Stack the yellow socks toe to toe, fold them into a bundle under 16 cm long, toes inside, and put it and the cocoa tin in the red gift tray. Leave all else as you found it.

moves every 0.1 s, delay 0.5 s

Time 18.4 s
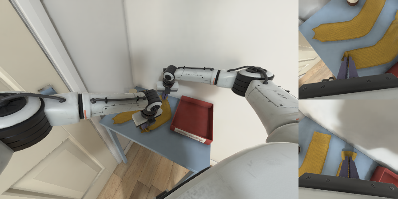C541 R526624394500594535600500499004e584546325 L492624332486596523585500552006e440536280 E475542

R491473504 L490472505
R488471506500501499500 L486472506500501500500
R482476509500502500500 L479477509500501500500
R475484512 L473485512500501500500e483489496
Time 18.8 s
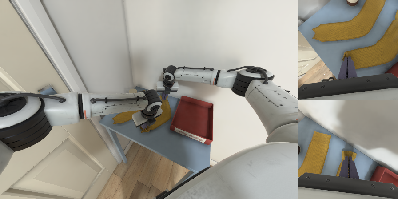C541 R526623394500594535600500499003e584546325 L491623332486597522585500552002e439536279 E475542

R471492514501501500500 L469493514500501500500
R469498514501501499500 L468498514500501500500
R469502515 L467501515500501500500
R470505515501501500500e461501503 L468503515
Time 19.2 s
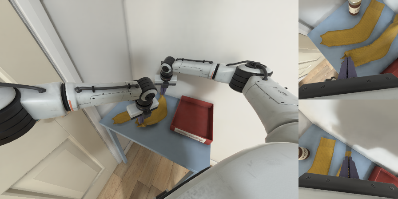C541 R521612397501594534600500497003e579542327 L485612335487597522586500551002e433530278 E475542

R475509512e465502502 L472507512500501501500
R481512509 L477511510
R486515508 L482515508
R488517506 L485517507
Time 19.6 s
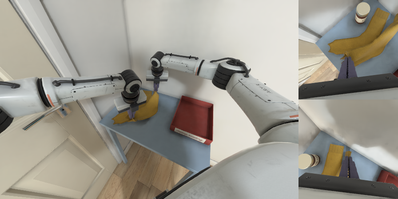C542 R508610403502594534600499496003e562542330 L471610342488597522587500549002e425529276 E475542

R488518505 L486519506
R490518505 L488518505
R495514503 L493516503
R501509499 L498512500e499504500
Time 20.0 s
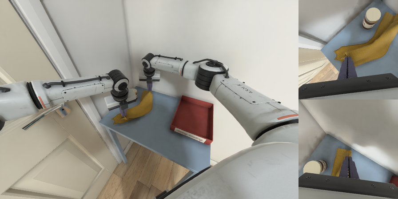C542 R499614407502594534600499495003e552543330 L461613346487597522588500548002e422531275 E475542

R508505494 L506506495e500499500
R514502489 L513502489
R517502486 L517501486
R517501486 L517500486
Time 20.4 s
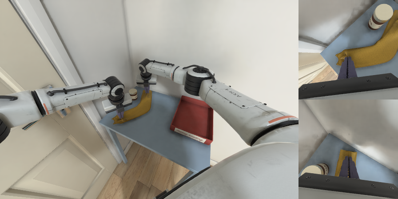C542 R495622409502594534600500495003e541548329 L456622348487597522588500548002e420538275 E475542

R517501486 L517500487
R517502487 L516500487e504496501
R516502488 L515500488e504495501
R513501490 L513501489e502497500
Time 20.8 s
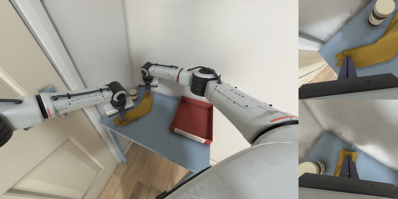C541 R499624405502593536600500495003e552549330 L460624344487596523588500548003e421538275 E475542

R508501494 L508501494
L503501498
hold
R500501500
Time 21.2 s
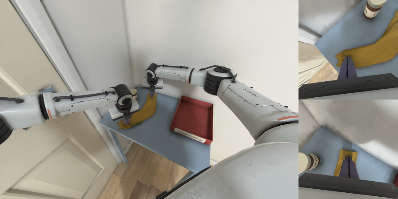C541 R506623400502593535600500495003e563548330 L467624339487596523588500548003e422536276 E475542

hold
R500501500499500500540 L497500499500500499538
R500501500499500500540 L493500496
R499501500500500500540 L490500495500500500500
R500501500500500500540 L491501496
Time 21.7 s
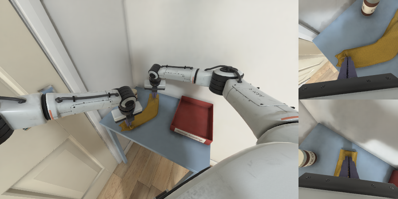C541 R508623398502594535600500495003e566547330 L469624337487597523588500548003e423536276 E475542

R499496499500499500533 L494496496
R496487496499497500500 L497485495500499500500
R494477493499495500500 L498472492500497500500
R493472491499493500500e505484500 L498464486500496501500e492474493
R490474486499492500500 L496459482500496501500
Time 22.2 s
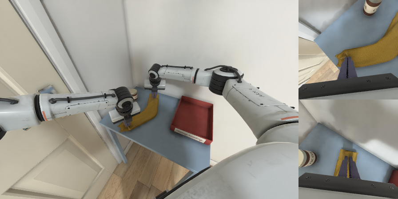C541 R508623398502594535600500495028e566547330 L466624336488597523588500548006e419535275 E475542

R485479477499491499500 L496457478500496501500
R479486469498490499500 L495456475500496501500
R475493464498489500500 L495456474500496500500
R473499460498489500500 L496456475500495500500e490472485
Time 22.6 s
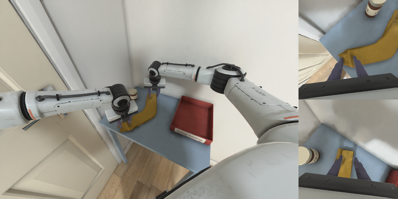C542 R507618396500594534600500499050e567545329 L465617333487597523587500550041e416531273 E475542

R473501459498489499500 L496457475500495501500e493471484
R473501458498489499500 L496457474500496501500e494474484
R473501458498489500500 L495457473500496501500e493476483
R473500459498489500500 L495457473500495501500e494476482
